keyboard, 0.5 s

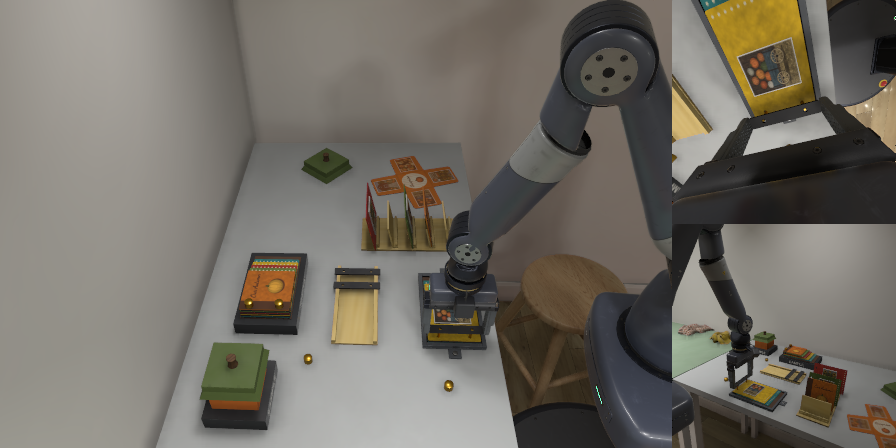R 185 819 632, -1 100 0, 100 1 -7, 98. Base. Camera 869, -3 66 75, 100 5 0

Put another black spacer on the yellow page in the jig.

> f7 x3
